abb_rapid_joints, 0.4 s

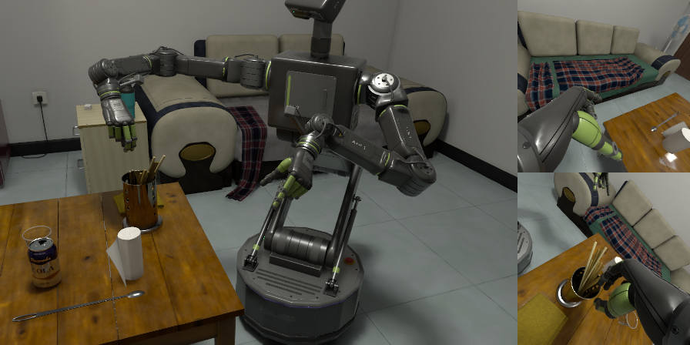R joints 101 79 -97 80 123 -74 -61, 455 -449 821, 0 0 -100, 52 85 0, 22, tips 15 28 124, 24 65 125, 6 65 126, -10 40 66, -22 39 60. L joints 54 30 -56 118 18 -86 116, 540 43 822, 42 -59 -70, -82 -57 0, 72, tips 15 12 123, 15 -106 124, 6 -44 75, -10 -40 66, -21 -39 60. Torso joints 228. Camera 1427 360 1323, -84 -33 -43, -39 92 5
T_ROB_R: MoveAbsJ [100.9,78.9,-97.4,79.7,123.2,-74.1,-61.5], vmax, fine, tool0;
T_ROB_R: g_MoveTo 22.4;
T_ROB_R: Set_thumb [15.1,27.9,124.2];
T_ROB_R: Set_index [23.8,65.3,125.0];
T_ROB_R: Set_middle [6.1,65.4,125.5];
T_ROB_R: Set_ring [-10.1,39.8,66.0];
T_ROB_R: Set_little [-21.6,39.1,60.0];
T_ROB_L: MoveAbsJ [54.3,29.5,-56.4,118.3,17.7,-85.9,115.6], vmax, fine, tool0;
T_ROB_L: g_MoveTo 72.0;
T_ROB_L: Set_thumb [15.1,12.3,123.0];
T_ROB_L: Set_index [15.4,-105.6,123.8];
T_ROB_L: Set_middle [6.0,-43.8,74.6];
T_ROB_L: Set_ring [-9.8,-39.9,66.1];
T_ROB_L: Set_little [-21.5,-39.0,59.9];
Set_torso [228.2];

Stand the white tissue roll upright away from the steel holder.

T_ROB_R: MoveAbsJ [95.0,80.7,-98.7,82.8,123.9,-67.4,-64.2], vmax, fine, tool0;
T_ROB_R: g_MoveTo 22.5;
T_ROB_R: Set_thumb [15.3,27.9,124.2];
T_ROB_R: Set_index [23.7,64.8,125.5];
T_ROB_R: Set_ring [-10.2,39.9,65.9];
T_ROB_R: Set_little [-21.4,39.1,60.1];
T_ROB_L: g_MoveTo 71.7;
T_ROB_L: Set_thumb [15.0,12.0,123.1];
T_ROB_L: Set_index [15.6,-105.7,124.2];
T_ROB_L: Set_middle [5.9,-43.1,75.4];
T_ROB_L: Set_ring [-9.8,-39.9,65.9];
T_ROB_L: Set_little [-21.3,-39.0,59.9];
